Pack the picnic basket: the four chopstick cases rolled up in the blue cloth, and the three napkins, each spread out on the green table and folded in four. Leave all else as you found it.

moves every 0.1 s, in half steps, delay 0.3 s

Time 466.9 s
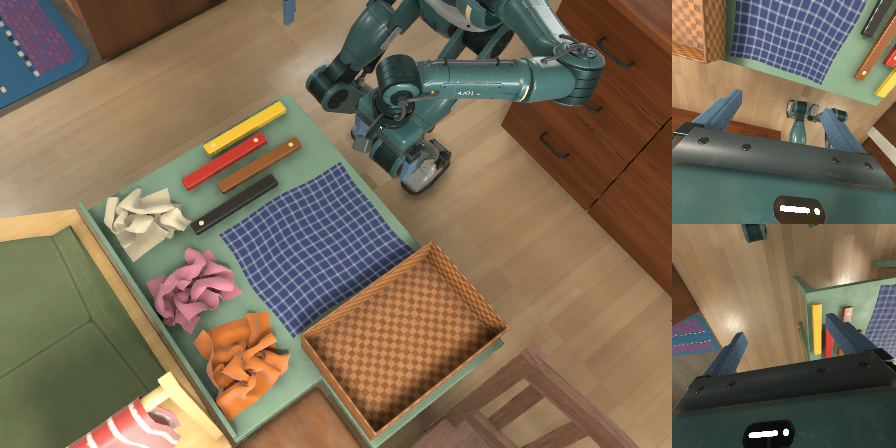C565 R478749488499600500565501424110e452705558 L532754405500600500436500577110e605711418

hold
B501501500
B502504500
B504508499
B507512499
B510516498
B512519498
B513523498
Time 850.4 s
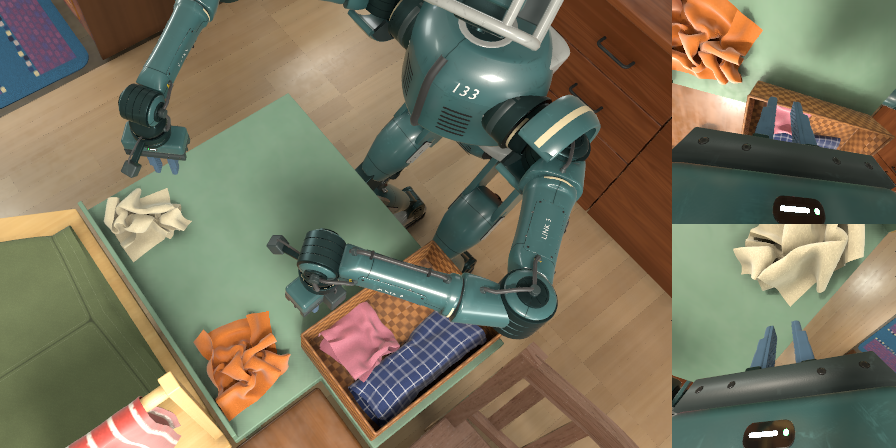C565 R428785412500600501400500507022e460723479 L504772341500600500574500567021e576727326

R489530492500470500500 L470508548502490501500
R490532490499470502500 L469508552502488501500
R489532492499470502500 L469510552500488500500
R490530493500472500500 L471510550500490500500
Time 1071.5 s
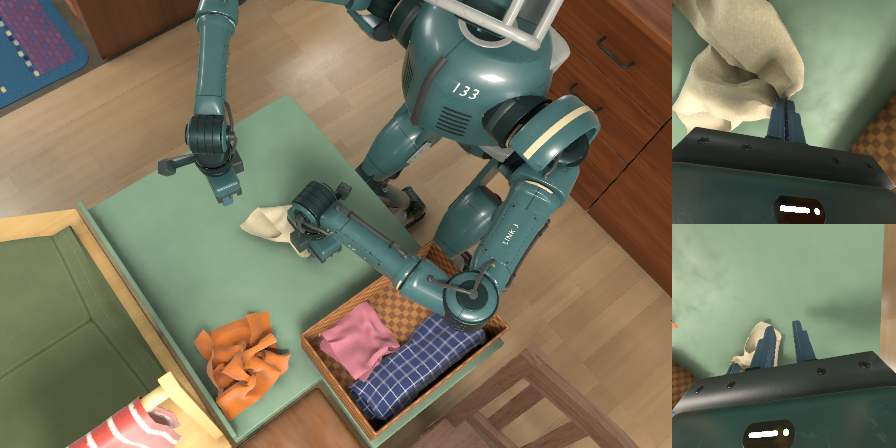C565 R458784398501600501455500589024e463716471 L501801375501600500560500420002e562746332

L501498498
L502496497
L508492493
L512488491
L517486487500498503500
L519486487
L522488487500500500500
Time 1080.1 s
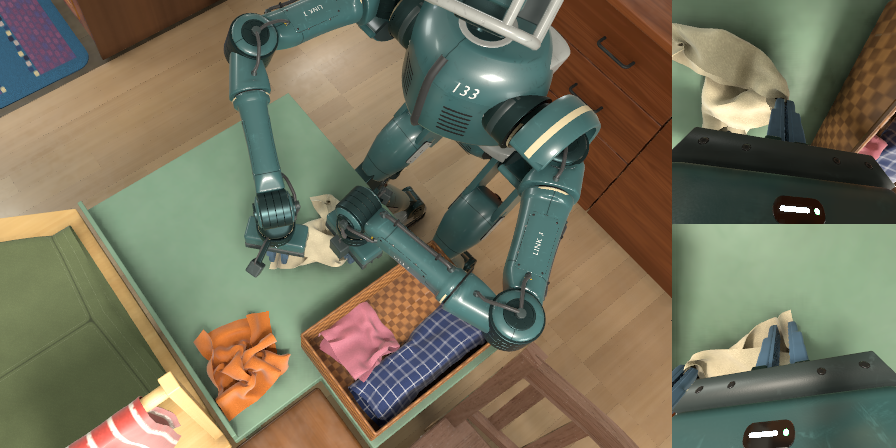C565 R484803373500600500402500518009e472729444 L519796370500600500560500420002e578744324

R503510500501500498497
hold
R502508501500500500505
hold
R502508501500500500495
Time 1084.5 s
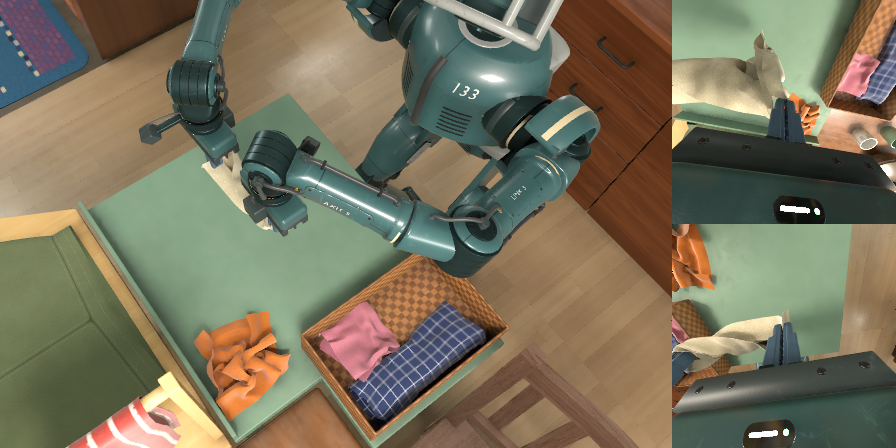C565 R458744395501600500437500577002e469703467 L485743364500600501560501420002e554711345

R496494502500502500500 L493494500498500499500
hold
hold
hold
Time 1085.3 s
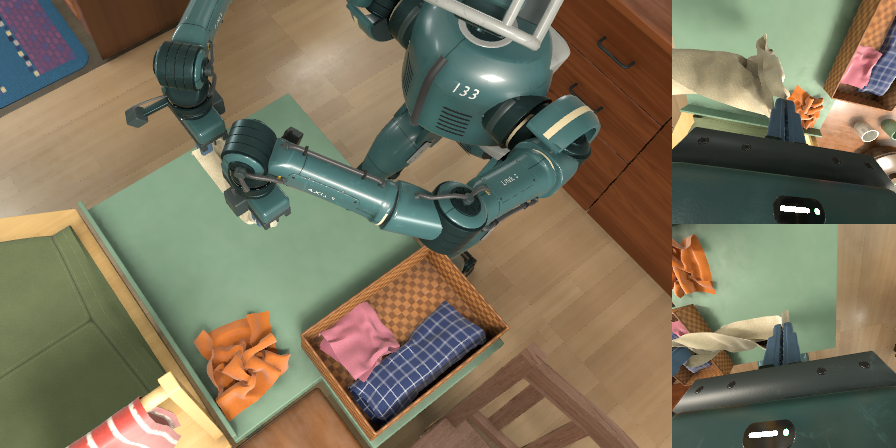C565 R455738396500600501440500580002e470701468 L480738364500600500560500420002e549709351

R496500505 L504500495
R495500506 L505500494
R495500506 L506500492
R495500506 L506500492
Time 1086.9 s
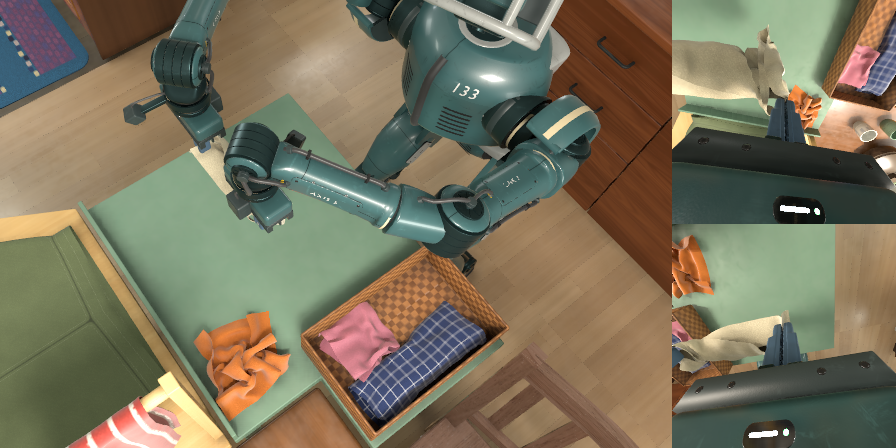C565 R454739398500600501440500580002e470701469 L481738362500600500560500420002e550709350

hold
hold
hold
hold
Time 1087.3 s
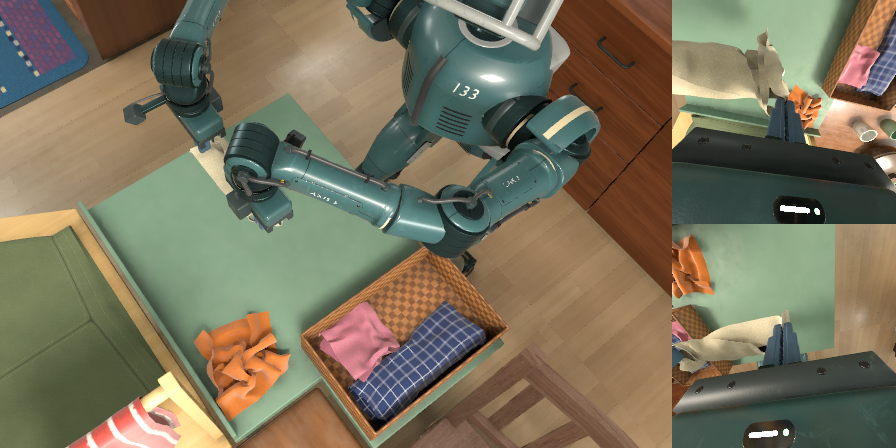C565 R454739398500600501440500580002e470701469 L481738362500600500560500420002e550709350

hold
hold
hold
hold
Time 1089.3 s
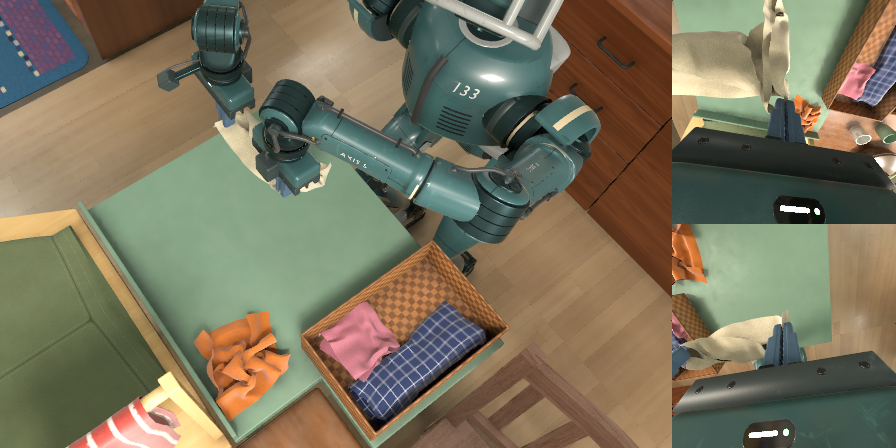C565 R461740407491599494440499580002e472693484 L486740373491599493561500420002e560695350

R619334588538500448500 L618332586539500447500e503448547
R579392558525498466500 L577392557523504465500
R497504498502498497500 L497508498500502497500
R408628433476500537500 L408630433474498535500e496540465
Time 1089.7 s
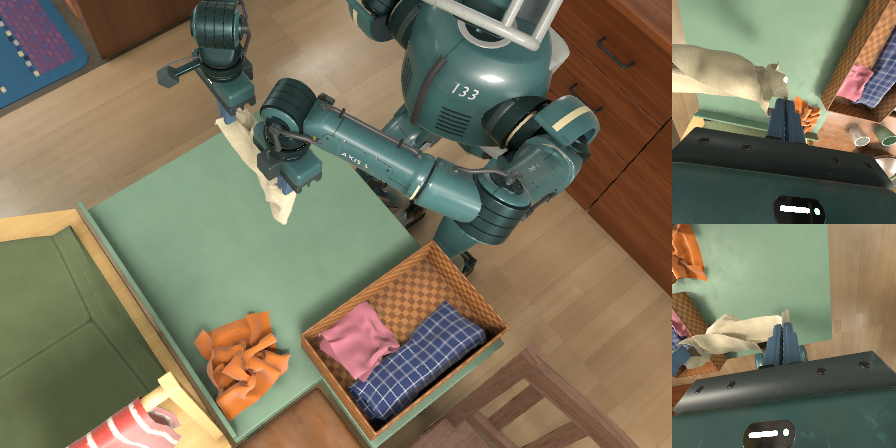C565 R468729412501600500440500580002e472693485 L493728379500600502561501421002e560695350

R379668411464500553500 L379668411462500552500e496550458
R426602446475498534500 L426602446475502534500
R481518486491500508500 L479518487495502511500
R510460507505500489500 L510460507509500492500
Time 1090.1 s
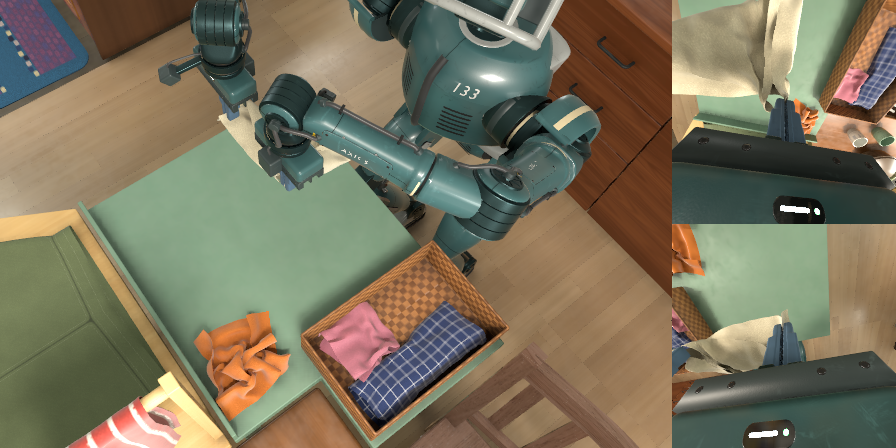C565 R462738408493600496440499580002e473692484 L488738374494600495561500421002e560695351

R513446509515500479500 L513446509515500479500
R508456503517500477500 L506458505517500477500
R504476501512500484500 L502478501513500482500
R502490501506500492500 L500490500
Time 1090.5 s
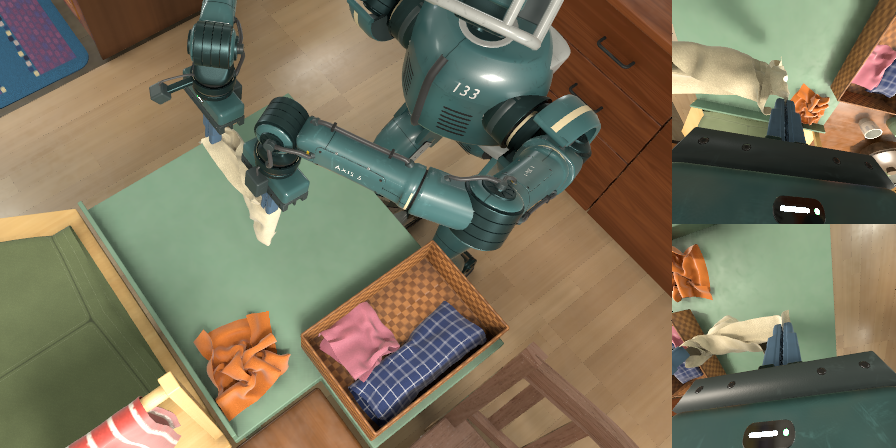C565 R458740404490599492440500580002e470696484 L483740371489599493560501420002e559698349

hold
R500500500
hold
hold
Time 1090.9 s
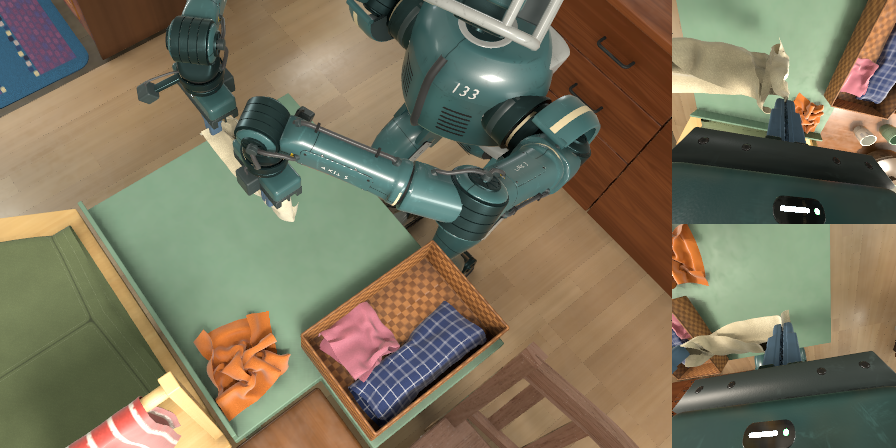C565 R459736405500600500440500580002e471695478 L484735371499600501560501420002e554699353

hold
hold
hold
hold
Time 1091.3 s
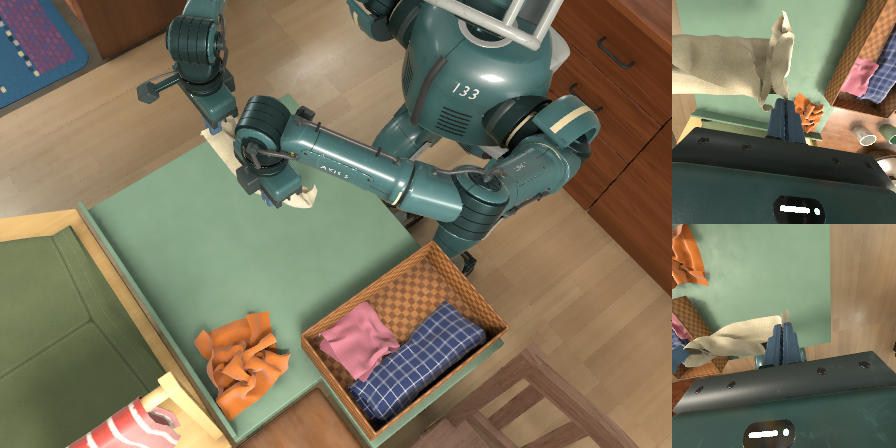C565 R459736405500600500440500580002e471695478 L484735371499600500560501420002e554699353

hold
hold
hold
hold
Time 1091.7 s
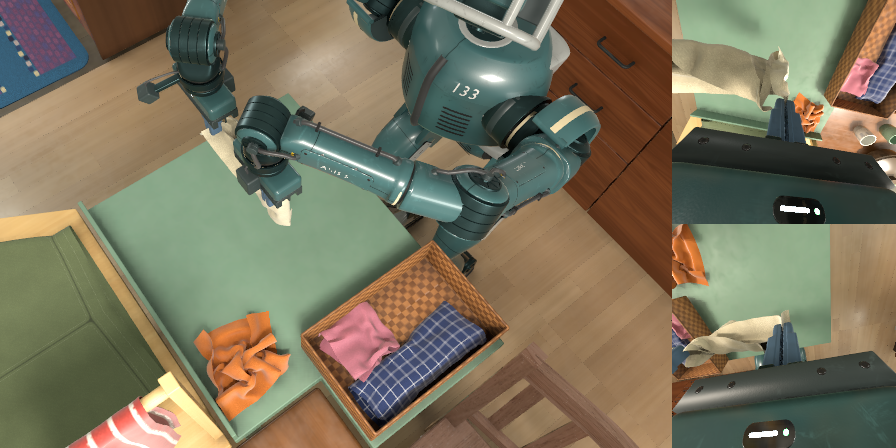C565 R459736405500600500440500580002e471695478 L484735371499600500560501420002e554699353

hold
hold
hold
hold
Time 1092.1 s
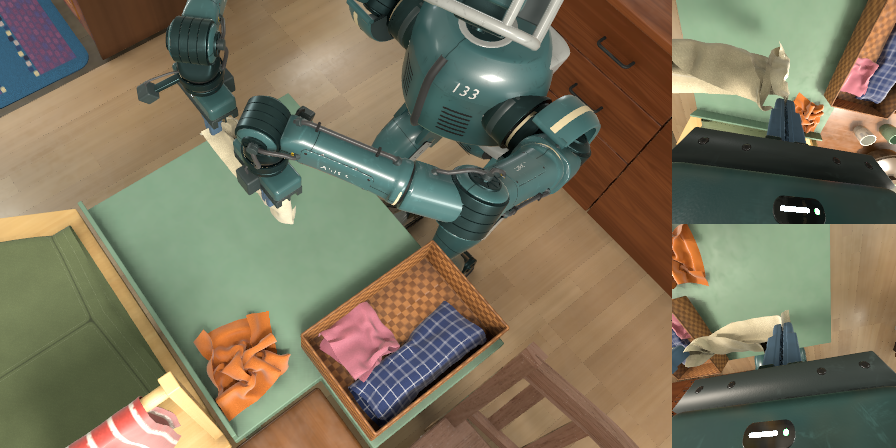C565 R459736405500600500440500580002e471695478 L484735371499600500560501420002e554699353

hold
hold
hold
hold
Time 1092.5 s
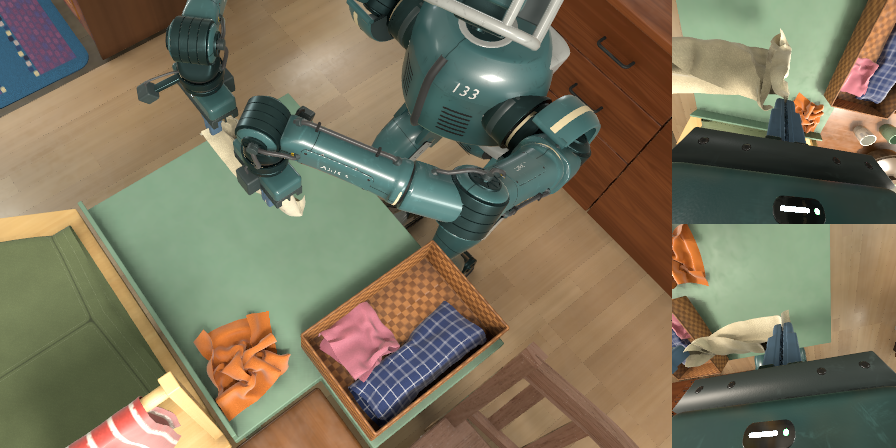C565 R459736405500600500440500580002e471695478 L484735371499600500560501420002e554699353

hold
hold
hold
hold
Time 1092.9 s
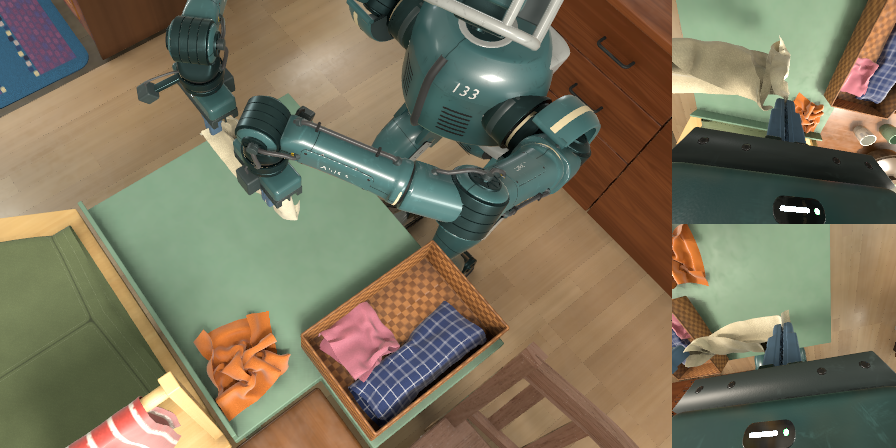C565 R458736405500600500440500580002e471695478 L484735371499600500560501420002e554699353

hold
hold
hold
R499498502497498498510 L500500500498498499500
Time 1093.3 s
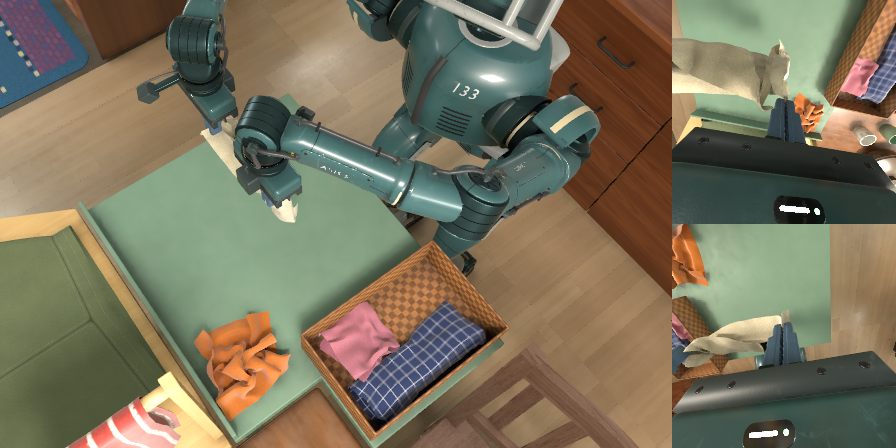C565 R459736405500600500440500580002e471695478 L484735371499600500560501420002e554699353

R496494505494494495506 L500500503498494499500
R494492508490490493511 L499500504500490500500
R493492512487484491500 L502500504502482501500
R492494514484478491515 L504500505504476501500e510492497
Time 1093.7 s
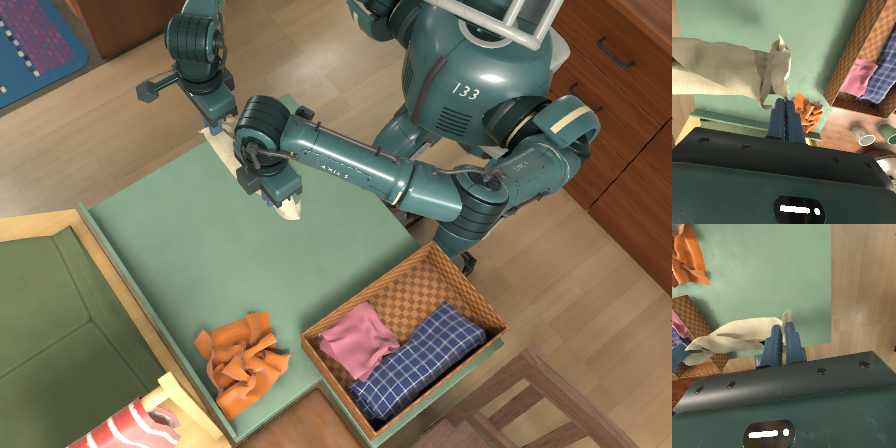C565 R458735405501600498439502579011e471695478 L484735371500600500561500421002e554699353

R492494514485474494500 L504500508506474502500
R492494514486472495503 L504500508505472504500
R495496511486472495500 L504500505505472504500
R497498508484474495500 L505500504508474503500
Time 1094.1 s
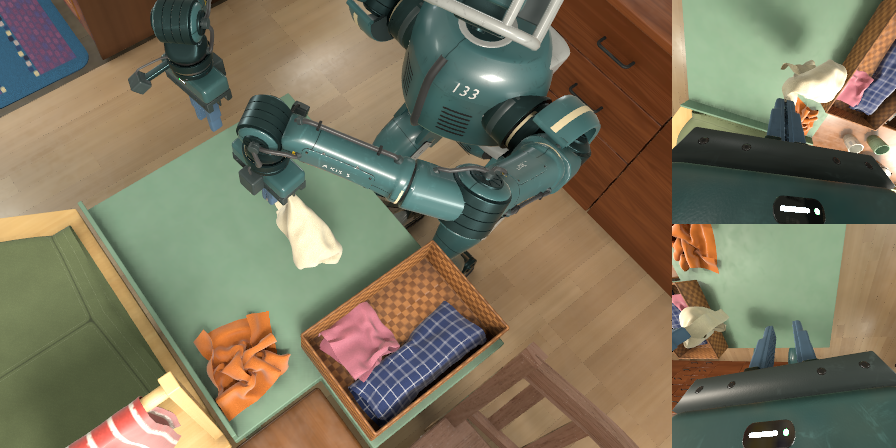C565 R457734408508599489429514569025e469698484 L484735373499600502572502431002e555698353

R499500504482474497500e494512525 L504500505509474502500
R503500502482474497503 L504500505507474500500
R503500502482476497500 L504500505504472501500
R502502501482476497500 L504500505506474502500e512492497
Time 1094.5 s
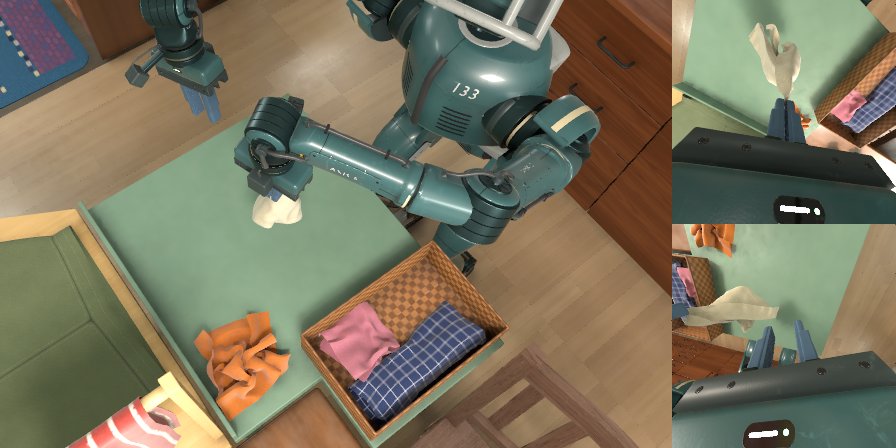C565 R456733410515597480417523551028e467702489 L485736374495600506584507447002e557697350

R503502502482476497500 L504500505507474500500
R504502501481476499500 L504500505507474500500
R504504501480476500500 L504500505507474500500
R504504501482476501503 L504500505507474500500
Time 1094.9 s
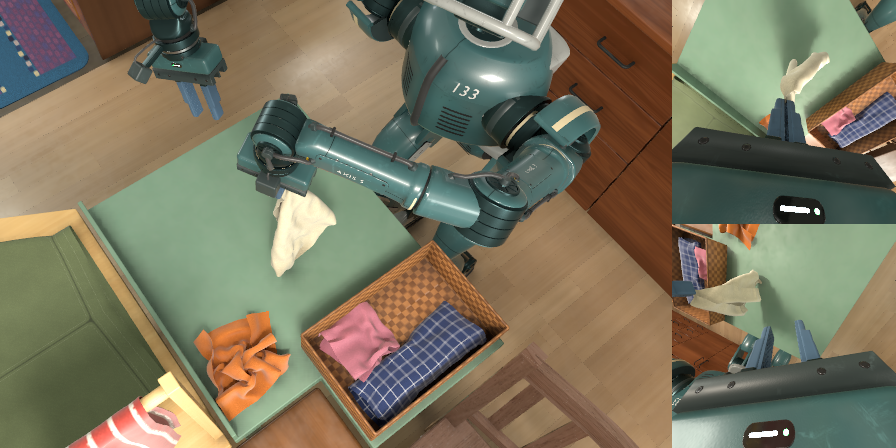C565 R456733410522593471410531531031e465705494 L486736375493599509593510465002e559697349

R504504501480476500500 L502500507507472500500
R506504499480478500500 L504498505507474500500
R506506499479478502500 L504500505507474500500
R507508500480478503500 L504500505508474499500e511492495
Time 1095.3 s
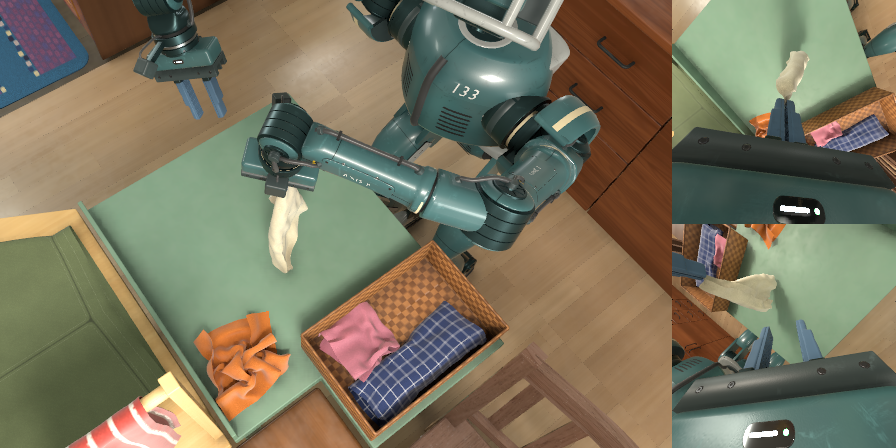C565 R457734410528588462406534509034e464710498 L486736376490599513598512485002e562696348

R507508498479478502500 L504500505508474499500
R508508496479478502500 L504500505508474499500
R510508497478480503500 L502500504508474499500
R511508495476480505500 L502500504508474499500
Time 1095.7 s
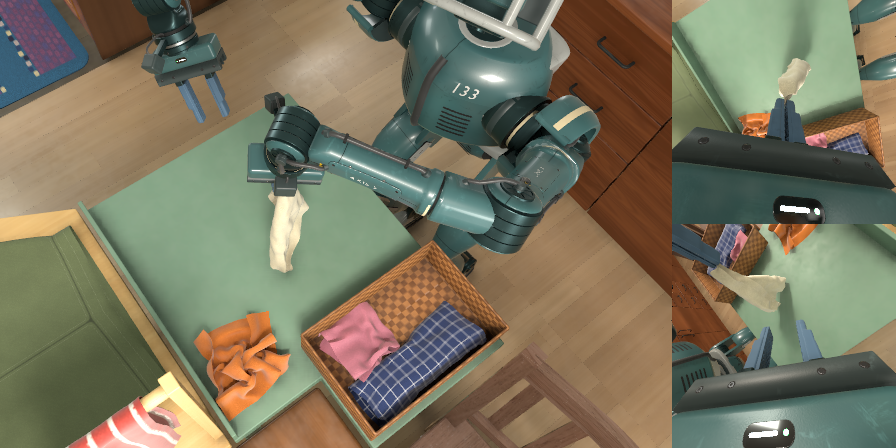C565 R459735410534582454406532488034e462715502 L487736377487598517599512506002e564695346

R511510495476480505500 L504500505508474499500
R512510494478480506500 L505500504510474497500e512494497
R513510492478482506500 L505500504510476497500
R514512491476482505500 L504498505510476497500
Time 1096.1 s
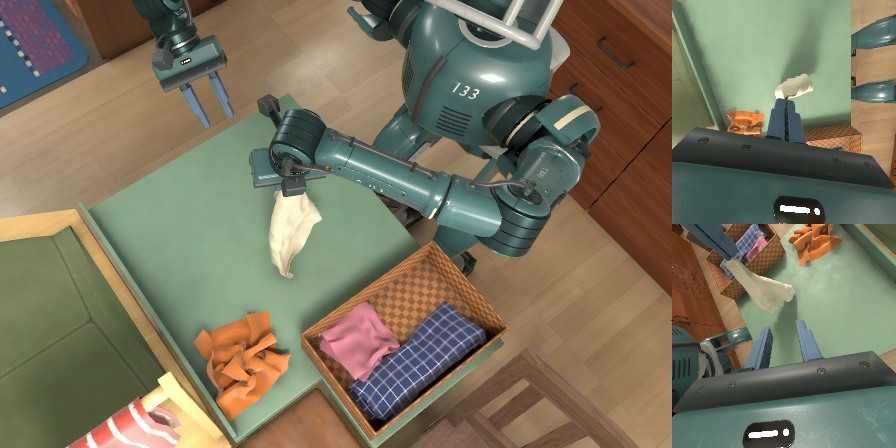C565 R461737409540574446409526468034e462720506 L488736379484597520596510526002e566695345

R515514489475482507500 L504500505510474497500
R515516489477484508500 L502500504510474497500
R515514489478484506500 L503500502510476497500
R513512489481488506500 L503500502508482499500
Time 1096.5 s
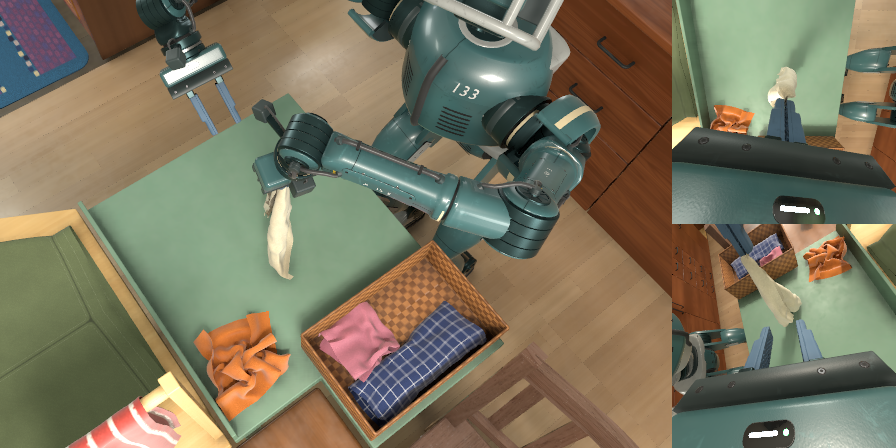C565 R464740407545566440414515451034e461725508 L489736380482595524590506544002e569694344

R512510491486492505500 L502500501506486499500
R506506495490494503500e502500504 L502498501504492498500e505492504
Re502494504 L502500501501496498500
R500500500 L500500500
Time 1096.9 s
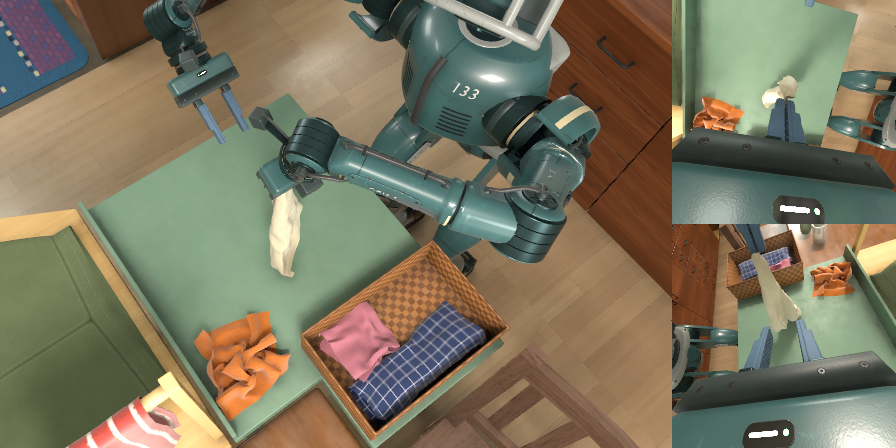C565 R467743405549559435419502441034e461730510 L489736380479594527581501558002e571694343

hold
hold
hold
hold
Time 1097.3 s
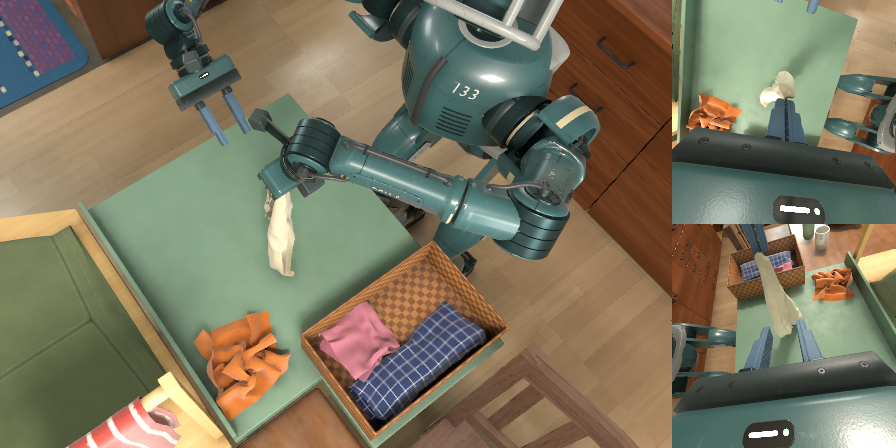C565 R468743405549557435420500440034e461730511 L489736380479594527580500560002e571693343

hold
hold
hold
hold
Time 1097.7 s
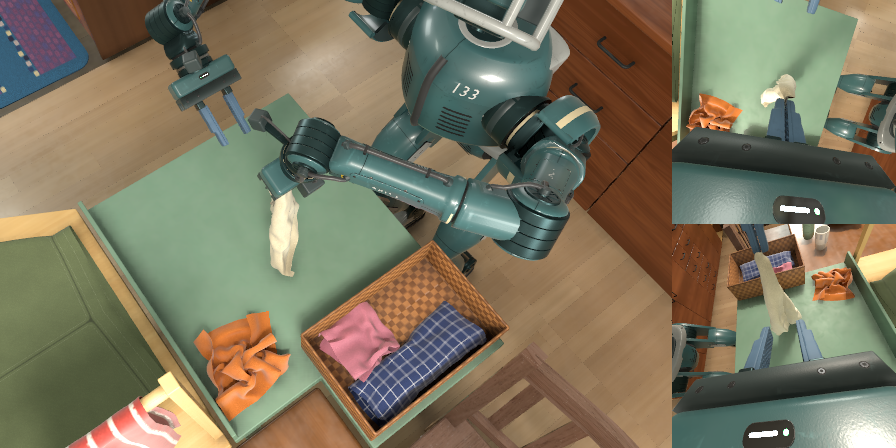C565 R468743405549557435420500440034e461730511 L489736380479594527580500560002e571693343

hold
L500498500499504502500
L500496500498508503500
L500494500496516505500
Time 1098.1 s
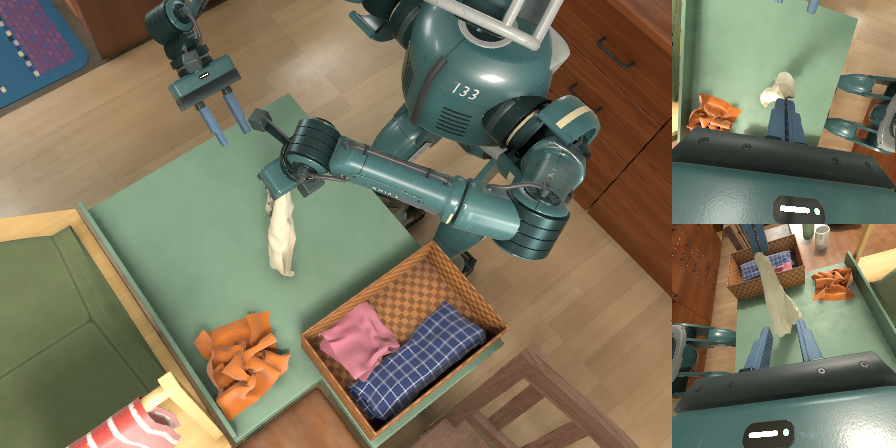C565 R468743405549557435420500440034e461730511 L489736380479594527580500560002e571693343

L503490500494522505500
L503488500492528507500
L503488500492534507500
L503488500491536508500
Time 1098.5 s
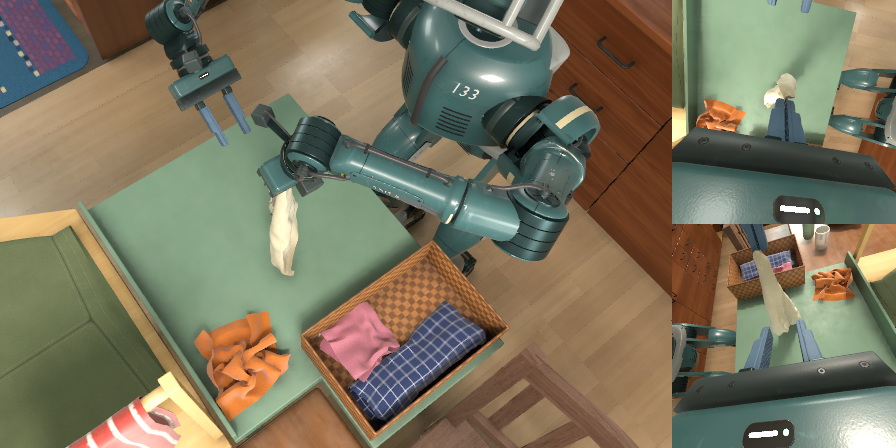C565 R468743405549557435420500440034e461730511 L489735380479594527585504553002e571693343

L503486500491534508500e499496502
L504484501491534508500e498496503
L503486500491534508500e498498503
L503488500491536508500
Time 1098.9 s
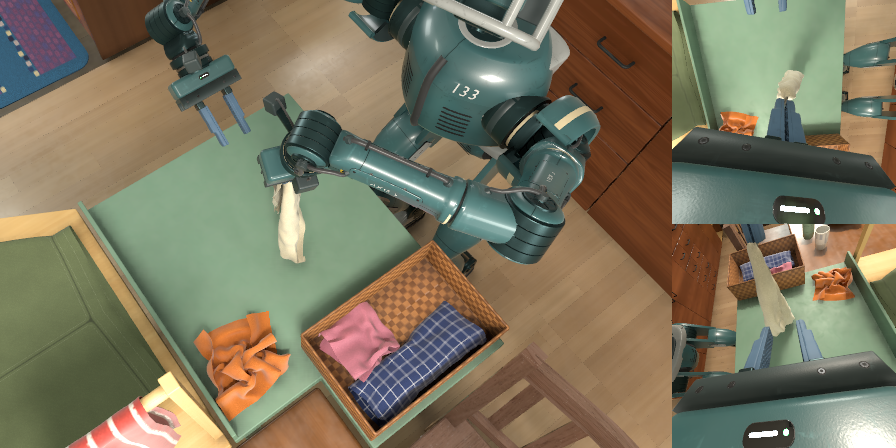C565 R468743405549557435420500440034e461730511 L490732380480595526595511530002e570695343

L503486500491536508500
L503486500492534507500
L503486500492534507500
L503486500491536508500
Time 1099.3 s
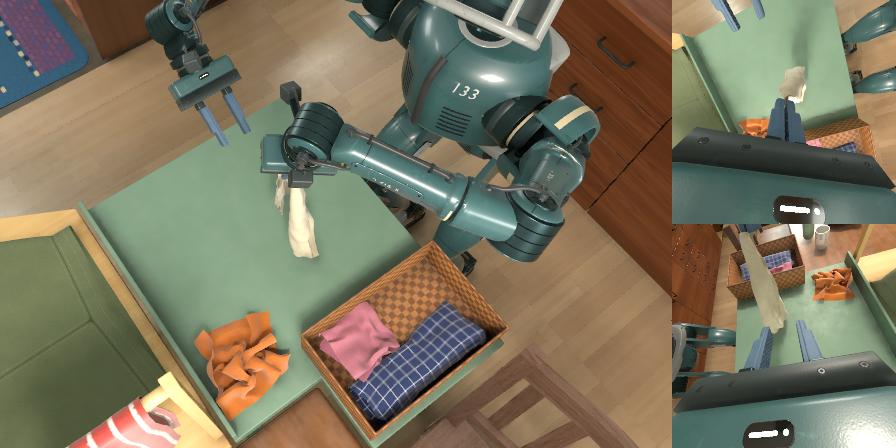C565 R468743405549557435420500440034e461730511 L491729380481595524598519503002e570694343

L504486501491536508500e496496505
L503488500492534507500e496496505
L503486500492534507500e495498504
L503486500492534507500e495500504
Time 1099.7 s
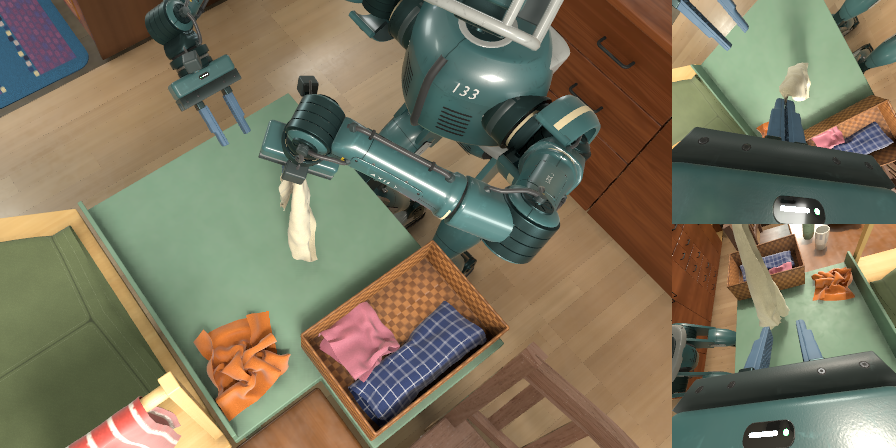C565 R468743405549557435420500440034e461730511 L492726380482596523594523476002e569695343

L503486500492536507500e495500504
L503488500492532507500
L503490500494526505500
L502492501495520504500
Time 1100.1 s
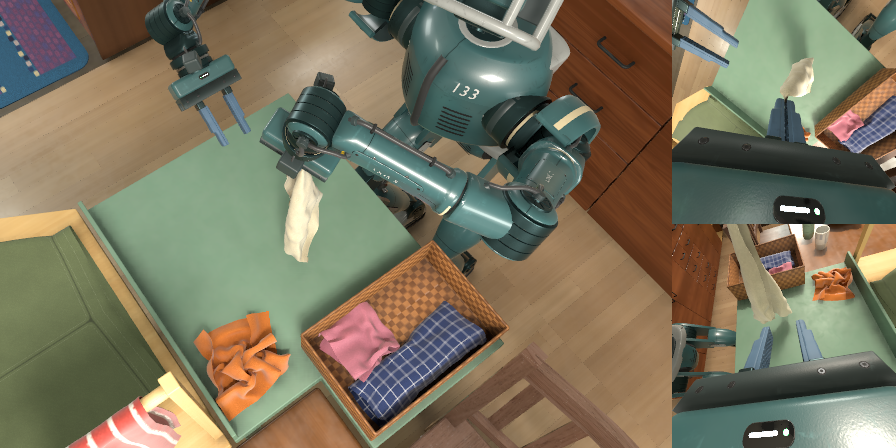C565 R468743405549557435420500440034e461730511 L492723380483596522583526451002e568695344

L500496500497512500500
hold
L500500500500502500500
hold
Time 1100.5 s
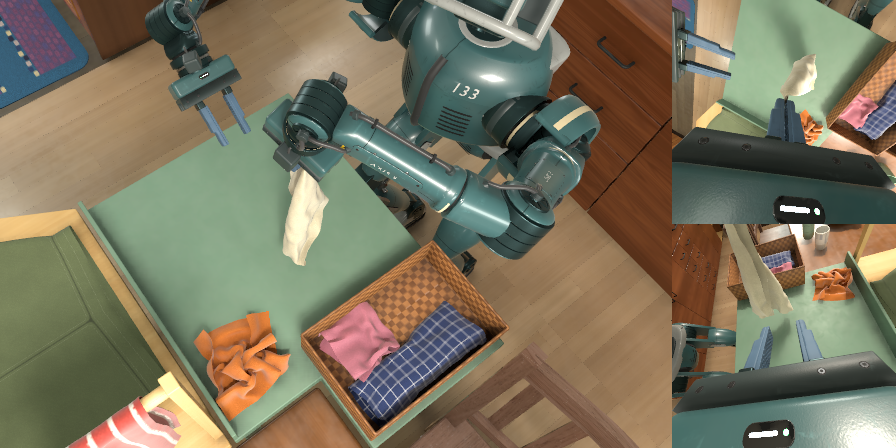C565 R468743405549557435420500440034e461730511 L493721380484597521572526435002e567695344

hold
hold
hold
hold
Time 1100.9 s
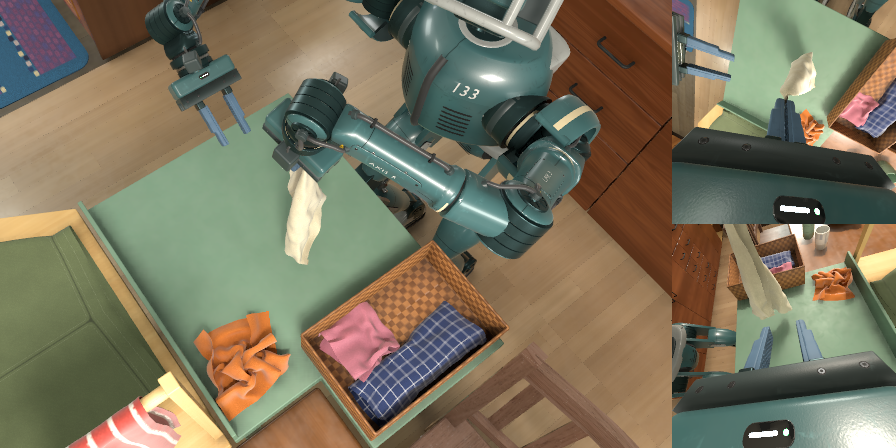C565 R468743405549557435420500440034e461730511 L493721380485597521571525434002e567695345

hold
hold
hold
hold
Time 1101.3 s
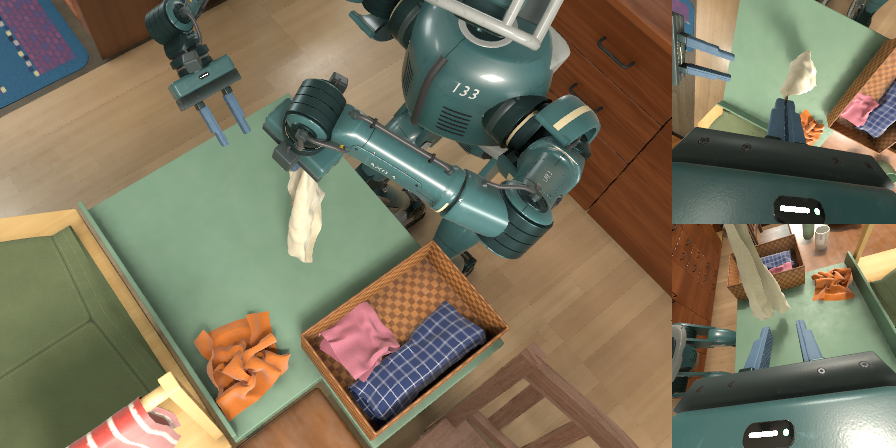C565 R468743405549557435420500440034e461730511 L493721380485597521571525434002e567695345

hold
hold
hold
hold
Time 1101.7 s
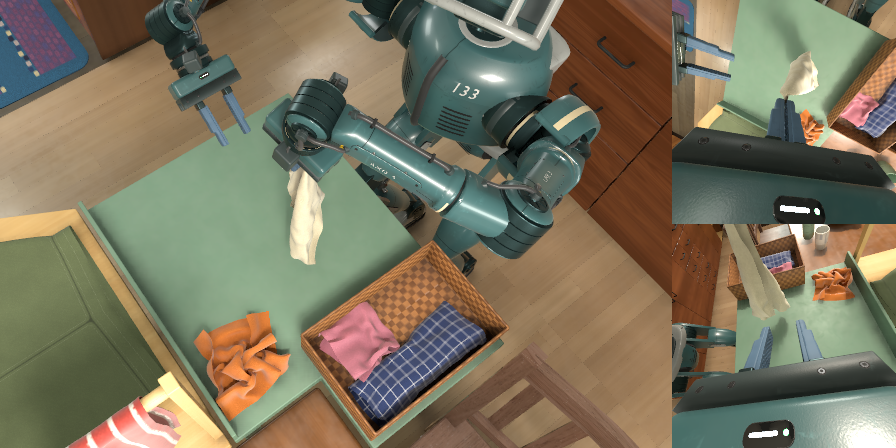C565 R468743405549557435420500440034e461730511 L493721380485597521571525434002e567695345

hold
R496500505 L497500500500500503500
R491500513502500501500 L492500501499500504500
R482502524503500502500 L482500501498500509500
R477504535505500504500 L472500502496500512500
R468508544505500504500 L463502503494500515500
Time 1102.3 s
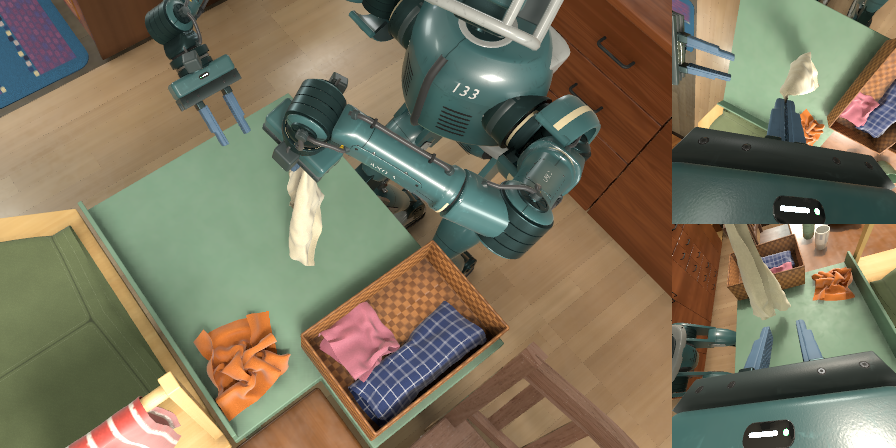C565 R467743405549557435420500440034e461730511 L492721380484596521571526434002e567695344

R465510548506500505500 L456502502493500517500
R463514550508500506500 L452504502493500517500e488496513
R465514548508500506500 L450504503491500518500
R465518548509500504500 L446504503489500519500
